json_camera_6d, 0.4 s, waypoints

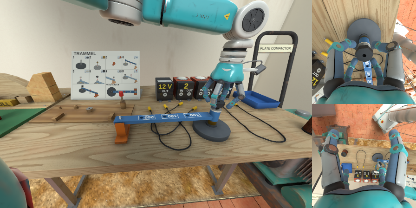R 420 -136 -37, 0 88 47, -81 -28 52, 126, tips 0 -73 123, 72 0 123, 0 72 123, -72 0 123. L 211 -6 353, 0 89 47, 67 34 -66, 50, tips 0 32 123, 32 0 123, 0 -32 123, -32 0 123. Base. Head 36 28. Camera 278, 0 -88 -47
{"right": {"position": [0.420, -0.136, -0.037], "rotation": [-0.586, 0.379, -0.716, -0.810, -0.277, 0.517], "gripper": 0.126, "thumb": [0.000, -0.073, 0.123], "index": [0.072, 0.000, 0.123], "middle": [0.000, 0.072, 0.123], "ring": [-0.072, 0.000, 0.123]}, "left": {"position": [0.211, -0.006, 0.353], "rotation": [0.740, -0.314, 0.594, 0.672, 0.343, -0.656], "gripper": 0.050, "thumb": [0.000, 0.032, 0.123], "index": [0.032, 0.000, 0.123], "middle": [0.000, -0.032, 0.123], "ring": [-0.032, 0.000, 0.123]}, "base": [0.000, 0.000, 0.000], "head": [0.627, 0.489]}

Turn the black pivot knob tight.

{"right": {"position": [0.420, -0.136, -0.037], "rotation": [-0.586, 0.379, -0.716, -0.810, -0.277, 0.517], "gripper": 0.126, "thumb": [0.000, -0.073, 0.123], "index": [0.072, 0.000, 0.123], "middle": [0.000, 0.072, 0.123], "ring": [-0.072, 0.000, 0.123]}, "left": {"position": [0.210, -0.006, 0.353], "rotation": [-0.018, -0.464, 0.886, 1.000, -0.005, 0.018], "gripper": 0.051, "thumb": [0.000, 0.032, 0.122], "index": [0.032, 0.000, 0.123], "middle": [0.000, -0.032, 0.123], "ring": [-0.032, 0.000, 0.123]}, "base": [0.000, 0.000, 0.000], "head": [0.627, 0.488]}
